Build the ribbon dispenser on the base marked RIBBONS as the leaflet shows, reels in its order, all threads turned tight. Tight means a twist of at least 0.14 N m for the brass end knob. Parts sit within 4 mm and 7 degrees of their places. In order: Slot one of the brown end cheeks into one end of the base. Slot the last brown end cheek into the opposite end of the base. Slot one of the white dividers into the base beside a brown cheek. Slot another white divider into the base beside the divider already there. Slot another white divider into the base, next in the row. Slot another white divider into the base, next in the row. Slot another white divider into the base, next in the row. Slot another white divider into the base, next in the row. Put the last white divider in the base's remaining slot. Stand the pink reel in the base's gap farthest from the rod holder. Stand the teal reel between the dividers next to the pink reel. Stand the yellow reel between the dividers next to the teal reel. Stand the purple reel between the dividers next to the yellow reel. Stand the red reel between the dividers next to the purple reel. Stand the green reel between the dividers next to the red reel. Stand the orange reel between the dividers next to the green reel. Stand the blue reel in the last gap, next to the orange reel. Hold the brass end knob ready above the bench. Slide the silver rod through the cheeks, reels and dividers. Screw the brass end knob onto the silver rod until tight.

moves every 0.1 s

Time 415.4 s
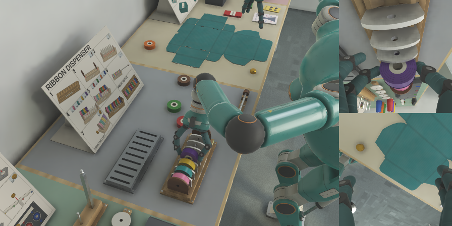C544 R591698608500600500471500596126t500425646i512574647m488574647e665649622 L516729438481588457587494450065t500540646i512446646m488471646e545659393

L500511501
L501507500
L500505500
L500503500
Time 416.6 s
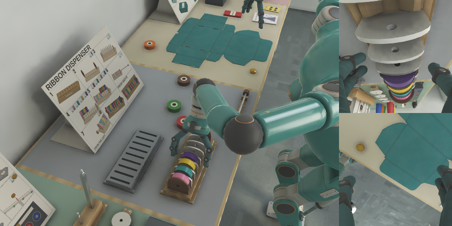C544 R591698608500600500471500596126t500425646i512574647m488574647e665649622 L516733438481588457587495450097t500560645i512446646m488446647e544660394

Lt500490502m500503500
Lm500503500
hold
Lt500499500
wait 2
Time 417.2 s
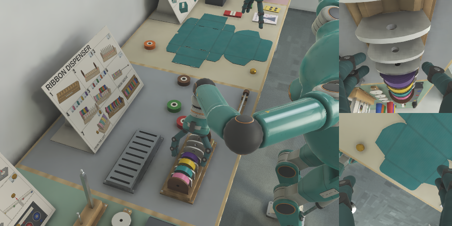C544 R591698608500600500471500596126t500425646i512574647m488574647e665649622 L516733438481588457587495450088t500552646i512446646m488449646e544660394

L500490500
L500479500
L500470500
L500465500
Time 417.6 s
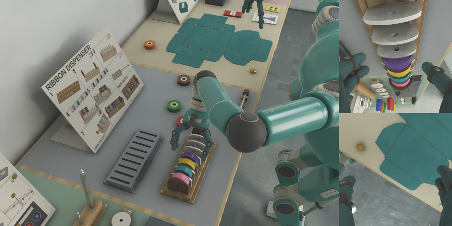C544 R591698608500600500471500596126t500425646i512574647m488574647e665649622 L516724438481588458587495450088t500552646i512446646m488449646e545657392

L500469500
L500478500
L500489500
L499496500
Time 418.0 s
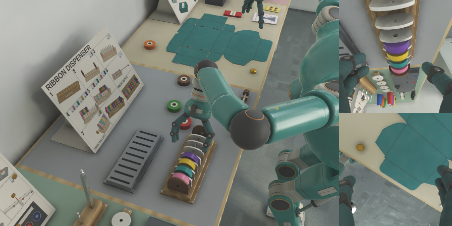C544 R591698608500600500471500596126t500425646i512574647m488574647e665649622 L516715438481588458587495450088t500552646i512446646m488449646e547654391

hold
hold
hold
B503503499
B507509498
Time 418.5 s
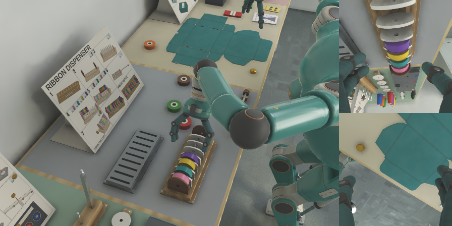C544 R591698608500600500471500596126t500425646i512574647m488574647e664649622 L515715438481588457587495450088t500552646i512446646m488449646e546654391

B512516496
B516522495
B520526494
B523530493
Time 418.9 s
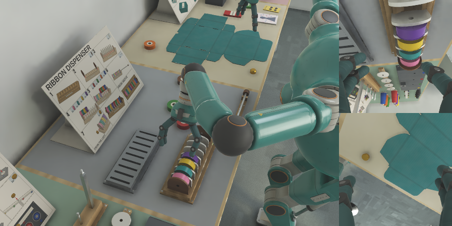C544 R584698602500600500472500596126t500425646i512574647m488574647e657649615 L506715434480588458586495449088t500552646i512446646m488449646e536654387

B526533492
B527535492
B527535492
B526533492
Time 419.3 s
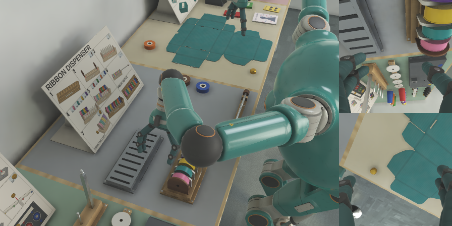C544 R569698592500600500475500597126t500425646i512574647m488574647e645649604 L487716426479588458584495447088t500552646i512446646m488449646e518654379

B524531493
B521527494
B518523495
B514518496
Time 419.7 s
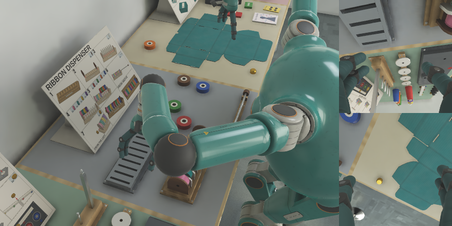C544 R559698586500600500476500597126t500425646i512574647m488574647e635649596 L474716421479589459583495445088t500552646i512446646m488449646e503654373

B509512497
hold
hold
hold
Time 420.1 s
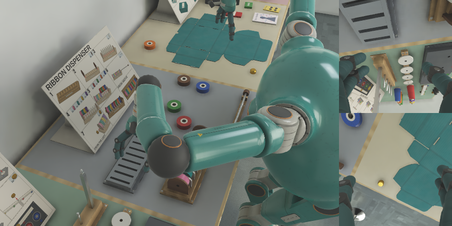C544 R558698585500600500477500597126t500425646i512574647m488574647e632649594 L472715420478588459583495445088t500552646i512446646m488449646e500654372

hold
hold
hold
hold
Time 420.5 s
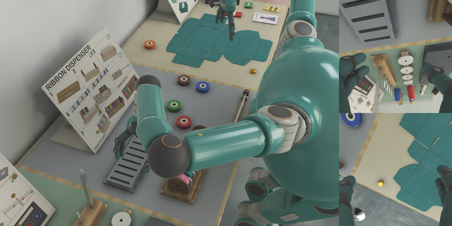C544 R558698585500600500477500597126t500425646i512574647m488574647e632649594 L472715420478588459583495445088t500552646i512446646m488449646e500654372

R495504490499492504500t500502500i500498500m500498500 L502498498501508499500
R489508477499484508500t500511500i500489500m500489500 L503496495503517498500
R484512465497476511500t500512500i500488500m500488500 L504494492504525497500
R479514459495471514500t500510499i500489499m500489499 L505493490505531495500
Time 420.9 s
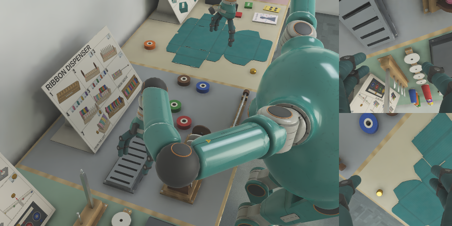C544 R553701576490599497456499590113t500434646i512564647m488564647e632649594 L473714418472590467569495427088t500552646i512446646m488449646e504653365

R477516456493468514500t500507499i500490499m500490499 L505493490505534494500
R477516455491467514500t500506500i500491500m500491500 L505493490504534494500
R476516455489467513500t500506500i500495500m500495500 L505493491503535493500
R475516455487468512500t500505500i500499500m500499500 L505493491502535492500
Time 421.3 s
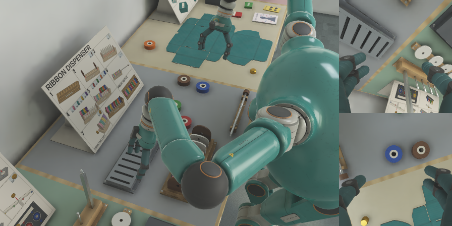C544 R542708553477593473416495555093t500443646i512554647m488554647e628650595 L475710414470595491517496402088t500552646i512446646m488449646e517651351

R474517455486467510500t500504501i500492500m500492500 L504493490501535492500
R474517456485467509500t500499500i500498500m500498500 L503493490500535493500
R474516456484467507500t500502500i500497500m500497500e448505503 L503493491499535493500
R474516456484468505500i500502500m500502500e439509499 L504492491498535493500
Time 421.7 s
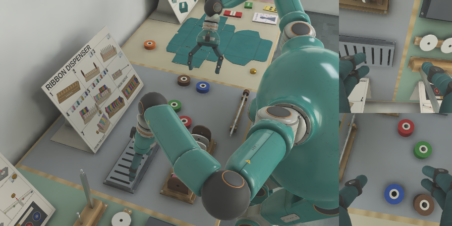C544 R531715534488582444401492510087t500446646i512550647m488550647e609651597 L477707411480598504465497406088t500552646i512446646m488449646e527650344

R472516456484468504500e433518495 L504492491497535493500
R472517455483468502500 L503493491496535493500
R473517455483467500500 L503494492495535493500
R473517455483467498500 L504494492495535494500
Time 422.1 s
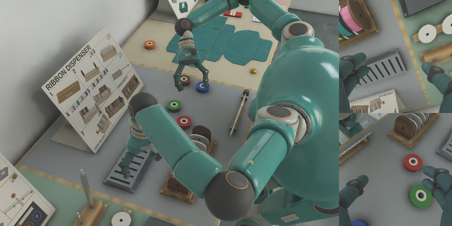C544 R520723514520566427407489464087t500447646i512551647m488551647e578663592 L479704407492600506423498436088t500552646i512446646m488449646e528649343

R473516455484469496500e427548456 L504493492495534495500
R475516457486471495500e433547445 L505493492494533496500
R479513464489476496500e448539444 L504493493493534497500
R484510473492482496500e464530450 L504493493493535498500
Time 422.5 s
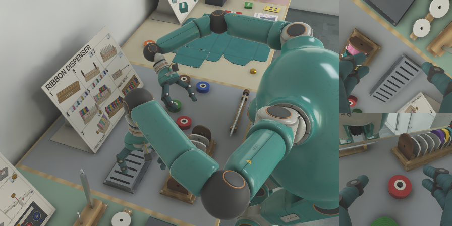C544 R511728497553549431427485433087t500447646i512551647m488551647e549682570 L481701404499600499402499483088t500552646i512446646m488449646e527649344

R492506486496491498500e480517470 L505493493493534499500
R498503495499497499500e494506490 L506493492492534500500
Re500500499 L506492493492534501500
L505493493493533501500
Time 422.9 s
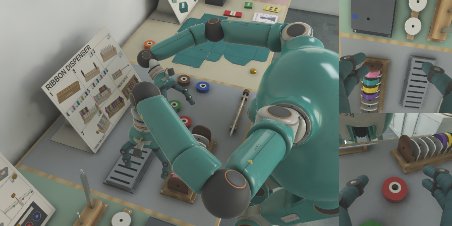C544 R510729494558547433431485429087t500447646i512551647m488551647e544687562 L483699400496599490404499527088t500552646i512446646m488449646e527649345

L504494494494527501500
L503497495496519501500
L502498498498511501500
hold
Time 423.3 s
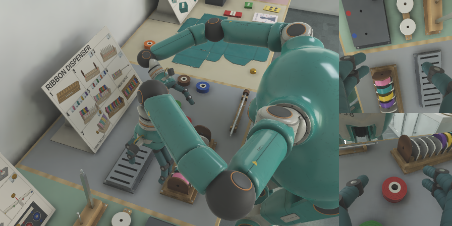C544 R510729494558547433431485429087t500447646i512551647m488551647e544687562 L485697398490598486417500556088t500552646i512446646m488449646e529648343

L500500500
hold
R500501500
R502508497
R504518493
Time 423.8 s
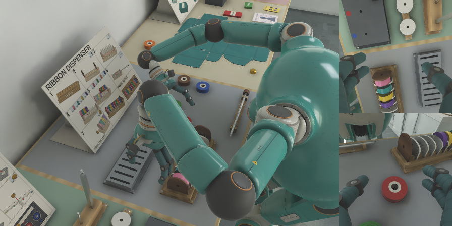C544 R511732493558547433431485429087t500447646i512551647m488551647e545687562 L485697398490598486417500555088t500552646i512446646m488449646e529648343

R505524492
R504526494
R503523496
R502519497
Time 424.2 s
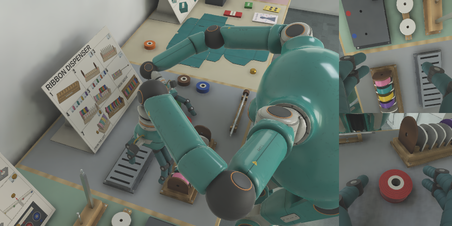C544 R512742491558547433431485429087t500447646i512551647m488551647e545694560 L485697398490598486417500555088t500552646i512446646m488449646e529648343

R501511499
R500504500
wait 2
Rt500501500m500493500
Rt500504500m500480500
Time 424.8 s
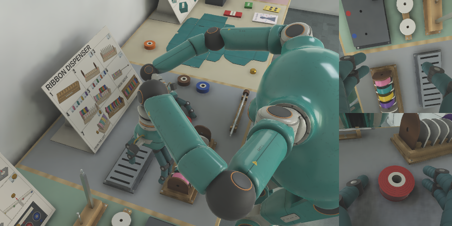C544 R512744491558547433431485429087t500447646i512551647m488550647e545695559 L485697398490598486417500555088t500552646i512446646m488449646e529648343

Rt500524499
R500500500t500520499
Rt500512500
Rt500503500m500496500
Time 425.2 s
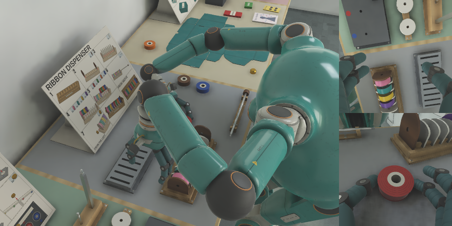C544 R512744491558547433431485429062t500464645i512551647m488535647e545695559 L485697398490598486417500555088t500552646i512446646m488449646e529648343

Rt500504499m500493499
Rt500506498m500490499
Rt500507498m500487498
Rm500485498
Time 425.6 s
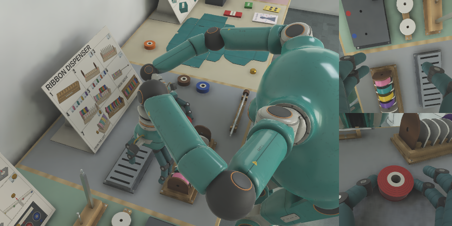C544 R512744491558547433431485429061t500464645i512551647m488533647e545695559 L485697398490598486417500555088t500552646i512446646m488449646e529648343

Rt500507499m500483497
Rt500507500m500482496
R500498500
R500487500e500488505
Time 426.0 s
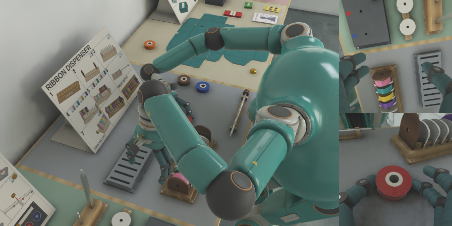C544 R513743491558547433431485429062t500462646i512551647m488530647e545695559 L485697398490598486417500555088t500552646i512446646m488449646e529648343

R500474500
R500460500
R501450500501499501500
R503445496502496503500e498467506
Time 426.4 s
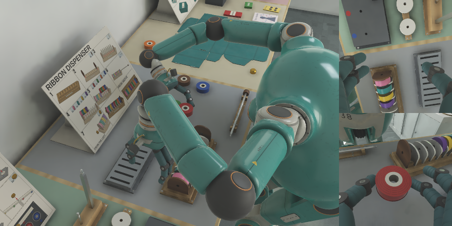C544 R513725491558549434432485429062t500461646i512551647m488530647e545686563 L485697398490598486417500555088t500552646i512446646m488449646e529649343

R507449490504491505500e492464496
R512464481509483509500
R518480473512476514500
R521491469511472518500
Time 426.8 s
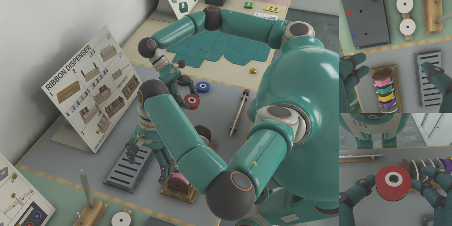C544 R519712482563566459457486411062t500461646i512551647m488530647e540671557 L485697398490598485417500555088t500552646i512446646m488449646e529649343

R521497469508472520500
R519499471505473521500e490475471
R517499472502473522500
R515498473500472523500
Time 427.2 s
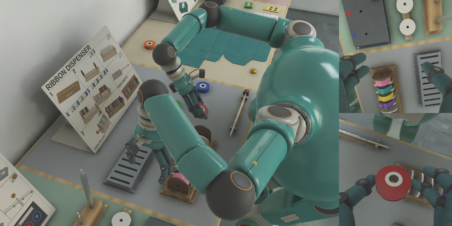C544 R526712471549586489502486401062t500461646i512551647m488530647e535661544 L485697398490598485417500555088t500552646i512446646m488449646e529648343

R512499474499473523500
R509499475498473523500
R506499477497473523500e499481480
R502499478496473522500e500482485
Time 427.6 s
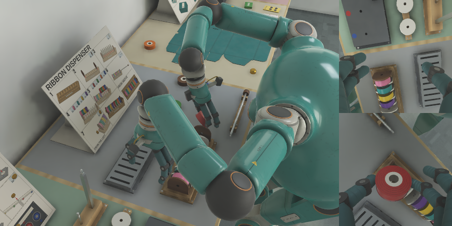C544 R529711460519598500546492412062t500462646i512551647m488530647e534653535 L485697398490598485417500555088t500552646i512446646m488449646e529649343

R499500480494473522500
R495500482492473521500
R490500485490473520500
R487500486487473518500
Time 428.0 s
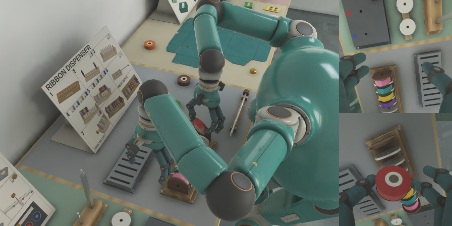C544 R525711452490599490579502439062t500461646i512551647m488530647e534651533 L485697398490598486417500555088t500552646i512446646m488449646e529649343

R486501487484473515500e502515523
R485505488482473512500e503523529
R485510489482475510500e503532528
R490517492487482507500
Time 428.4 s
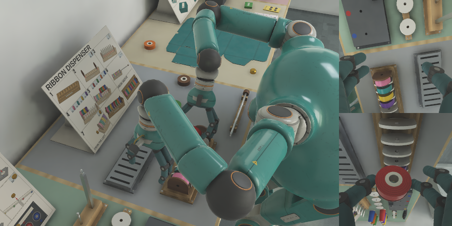C544 R520713447484591463595505469062t500461646i512551647m488530647e535661544 L485697398490598486417500555088t500552646i512446646m488449646e529648343

R494520495493490504500
R498514498
hold
hold
hold
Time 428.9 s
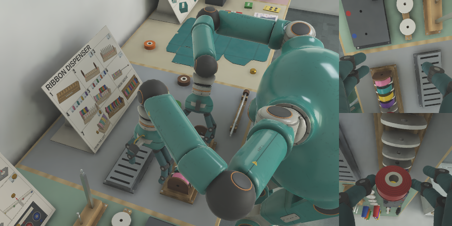C544 R519719445484588456597506478062t500461646i512551647m488530647e536667546 L485697398490598486417500555088t500552646i512446646m488449646e529648343

R502504497501499500500
R504507494502498499500
R504508495502499499500
R502509498
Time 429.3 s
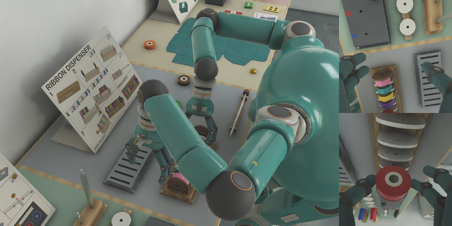C544 R520721444485589458598506479062t500461646i512551647m488530647e535668544 L485697398490598486417500555088t500552646i512446646m488449646e529648343

R500512500
R500515501
R500520501
R500522500
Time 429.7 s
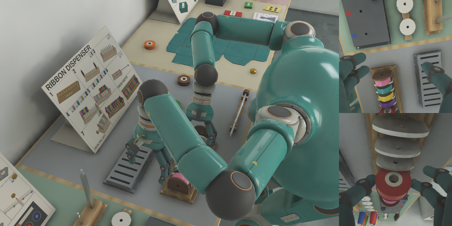C544 R520727444485590458598506479062t500461646i512551647m488530647e535672544 L485697398490598486417500555088t500552646i512446646m488449646e529648343

R500518500
R500512500
R500508500
R500505500
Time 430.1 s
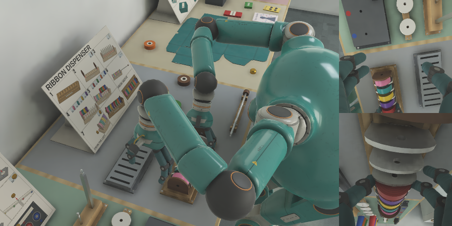C544 R520734444486590458598506480062t500461646i512551647m488530647e535676544 L485697398490598486417500555088t500552646i512446646m488449646e529648343

hold
hold
hold
Rt500481499m500520500
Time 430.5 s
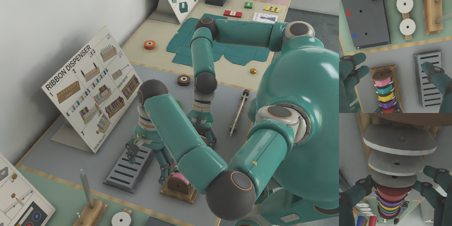C544 R520734444485589458598506480062t500461646i512551647m488530647e535676544 L485697398490598486417500555088t500552646i512446646m488449646e529648343

Rt500470496m500522501
Rm500522500
Rt500490498m500517498
Rt500507502m500505499
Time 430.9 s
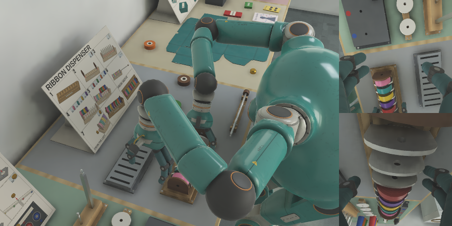C544 R520735444485590458598506479100t500435643i512551647m488554647e535676544 L485697398490598486417500555088t500552646i512446646m488449646e529648343

Rt500512503m500499500
Rt500510502
hold
hold
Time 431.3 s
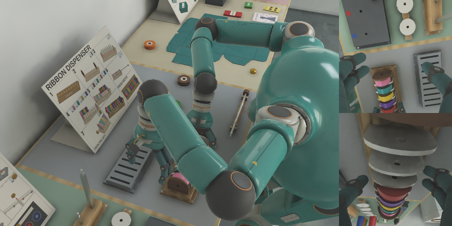C544 R520735444485590458598506479088t500447646i512551647m488552647e535676544 L485697398490598486417500555088t500552646i512446646m488449646e529648343

R500486500 L501503511498492501500
R500472502500501500500t500501500 L503507524495484502500
R502460509501505500500 L505510537492476502500e456500534
R506456518502511499500e505464511 L505513545490470501500e448498548
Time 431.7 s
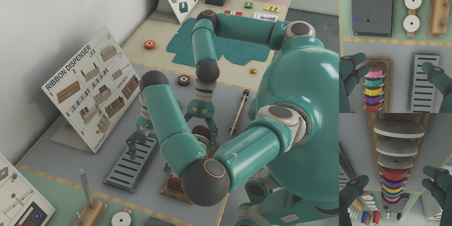C544 R521721447483590459596506474087t500448646i512551647m488552647e535670545 L486700410493597475405502531088t500552646i512446646m488449646e518649351

R510464533504521498500 L505513549489467501500e448500558
R514478546506530497500 L506514549489466500500e455502562
R515487552506534495500 L506515549489466498500e465497563
R515491553506535494500 L506515549490467497500e475491562
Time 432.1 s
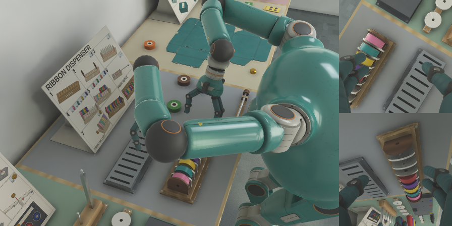C544 R526712467474593476576505436087t500448646i512551647m488552647e541656555 L489706431512591460402505480088t500552646i512446646m488449646e498648378

R516493554505536494500 L505514548491467496500e481496560
R516494553505536494500 L505515547491466494500e485506553
R515494554504536492500 L505515547492466493500
R514493554503536492500 L504514547493467493500
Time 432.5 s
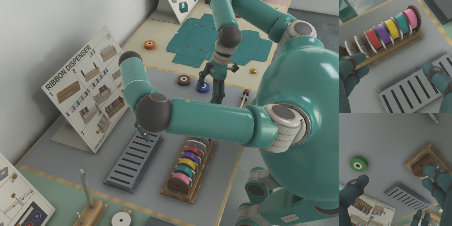C544 R533709490475597495533504406087t500448646i512551647m488552647e550649567 L492712452541583461424507435088t500552646i512446646m488449646e491650402

R515493554502536492500 L505515546494467491500
R515493554501535492500 L505515546496466490500
R514493555499535492500 L505515546497466490500
R514493555499536493500e549495532 L505515545498466490500
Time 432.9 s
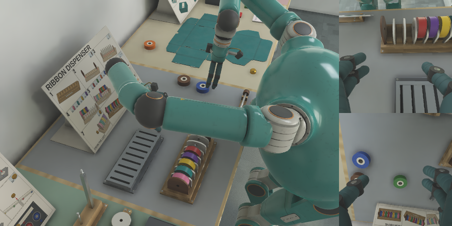C544 R539706514486599505480502402087t500448646i512551647m488552647e567647582 L495718472567572484467510406088t500552646i512446646m488449646e489660416

R514493555498536493500e553497529 L506515545500467490500
R515493554497535493500e556500526 L507515545501467490500e498526500
R515493554496535494500e559501521 L507515545503466490500e498535490
R514493555496535494500 L507515544504466490500e499540482
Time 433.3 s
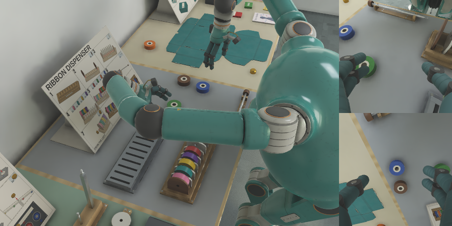C544 R545703535497600504438501421087t500448646i512551647m488552647e592647593 L497723490577562516511512401088t500552646i512446646m488449646e488672417

R514492555495536495500 L507514543506467491500e501542479
R515493555494536496500 L507514541507468491500e503541478
R515492555494535497500 L505509533506474494500e504530481
R515493555494535498500 L504507523505481496500e503519486
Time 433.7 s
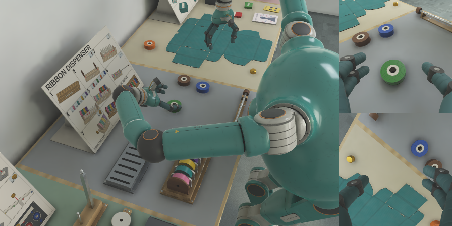C544 R552699562503600493404501471087t500448646i512551647m488552647e617648596 L500729510567549556557514419088t500552646i512446646m488449646e489688410

R515493554494535499500 L502503513503490499500
R515493552494533500500
R512494543495527501500 L500500500501499500500
R508496530497519501500
